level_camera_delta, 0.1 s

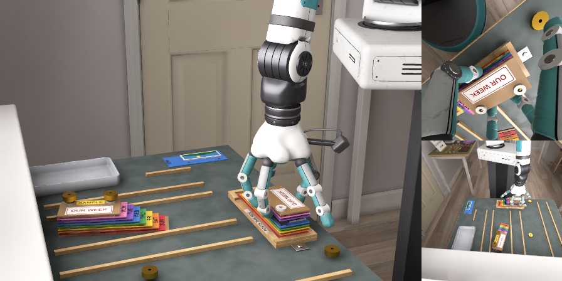R 119 455 938, 0 100 0, -94 0 -35, 59, tips 0 -37 147, 106 -34 135, 22 31 146, -22 31 146, -106 -35 135. Base. Camera 1264, 0 34 94, 100 0 0

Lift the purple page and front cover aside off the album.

R500499500500500500485t500505498i495502504m499496499r502496499l506502504 B500500500
